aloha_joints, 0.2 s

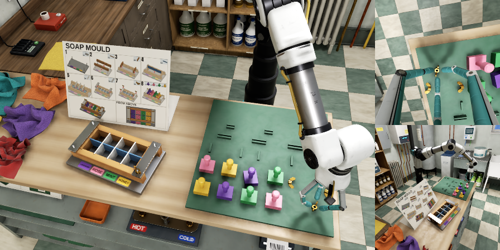R joints -56 138 -7 69 -22 48 -18, 562 -543 45, 0 0 -100, -99 13 0, 25, tips 0 -18 199, 17 10 200, -16 10 199. Torso joints 397. Base. Camera 622 -1063 914, -49 42 -76, 70 71 -6
[-0.971, 2.403, -0.114, 1.201, -0.379, 0.838, -0.311, 0.14, 0.000, -0.018, 0.199, 0.017, 0.010, 0.200, -0.016, 0.010, 0.199, 0.397, 0.000, 0.000, 0.000]

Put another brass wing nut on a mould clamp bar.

[-0.977, 2.393, -0.094, 1.191, -0.402, 0.848, -0.395, 0.14, 0.000, -0.019, 0.200, 0.016, 0.010, 0.200, -0.017, 0.010, 0.200, 0.397, 0.000, 0.000, 0.000]
